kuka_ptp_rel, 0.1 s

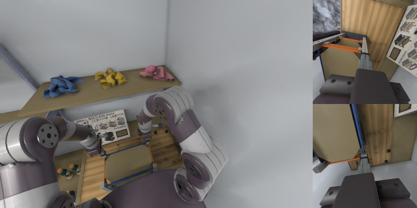R joints -21 7 33 108 -1 30 -68, 362 -75 352, 2 0 -100, 100 -1 2, 0. L joints 3 2 37 111 0 29 88, 359 203 352, 1 0 -100, 100 1 1, 0. Torso joints 991. Base. Camera 17 -26 991, 69 -23 -69, -32 -95 0

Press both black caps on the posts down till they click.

R: PTP_REL {A1 0.25, A2 0.32, A3 0.33, A4 0.10, A5 0.54, A6 -0.35, A7 -1.14}
R: GRIP(0.3)
L: GRIP(5.0)
